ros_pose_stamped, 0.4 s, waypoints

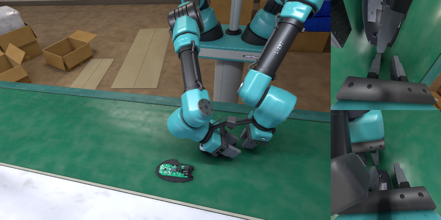R 759 119 49, -20 78 -59, 97 26 0, 40. L 701 162 26, -3 -28 -96, -96 -26 11, 26. Camera 1246 135 648, -67 -32 -67, -35 93 -10
right_pose: {position: {x: 0.7589, y: 0.1191, z: 0.0488}, orientation: {x: -0.543, y: -0.707, z: -0.277, w: 0.357}}
right_gripper: {position: 0.0397}
left_pose: {position: {x: 0.7009, y: 0.1618, z: 0.0261}, orientation: {x: 0.791, y: -0.596, z: 0.072, w: 0.121}}
left_gripper: {position: 0.0261}

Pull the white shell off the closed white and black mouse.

right_pose: {position: {x: 0.7577, y: 0.1211, z: 0.0624}, orientation: {x: -0.543, y: -0.707, z: -0.277, w: 0.357}}
right_gripper: {position: 0.0402}
left_pose: {position: {x: 0.7010, y: 0.1620, z: 0.0262}, orientation: {x: 0.791, y: -0.595, z: 0.072, w: 0.121}}
left_gripper: {position: 0.0645}
